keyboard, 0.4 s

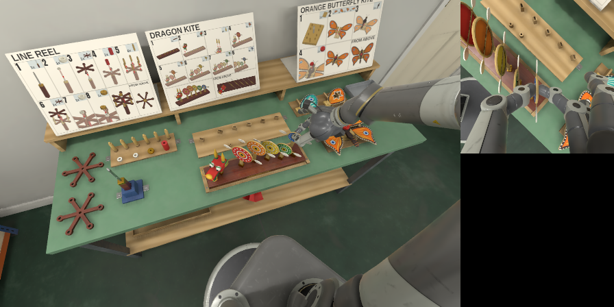R 251 625 459, -37 87 32, 52 -9 85, 0, tips 0 -13 174, 30 94 177, 0 10 176, -30 98 175. Base. Head 40 59. Camera 782, 0 86 51, 100 0 0

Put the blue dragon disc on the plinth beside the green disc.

> d16 f12 s16 e1
